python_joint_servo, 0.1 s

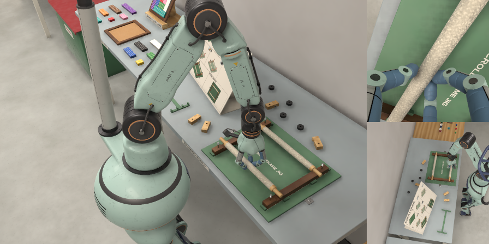R joints 27 25 136 8 16 -35, 293 -156 57, 0 0 -100, 100 0 0, 16, tips 0 -22 147, 8 10 143, -9 10 143. Torso joints 314. Base. Camera -274 -829 1047, 33 67 -66, 86 -51 -10
arm.servo_j([0.475, 0.432, 2.372, 0.140, 0.271, -0.611])
arm.gripper.move(0.016)
arm.move_thumb(0.000, -0.022, 0.147)
arm.move_index(0.008, 0.010, 0.143)
arm.move_middle(-0.009, 0.010, 0.143)
torso.move(0.314)
base.move(0.000, 0.000, 0.000)

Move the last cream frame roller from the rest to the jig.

arm.servo_j([0.472, 0.440, 2.382, 0.110, 0.237, -0.579])
arm.gripper.move(0.001)
arm.move_thumb(0.000, -0.007, 0.140)
arm.move_index(0.003, 0.002, 0.139)
arm.move_middle(-0.004, 0.001, 0.139)
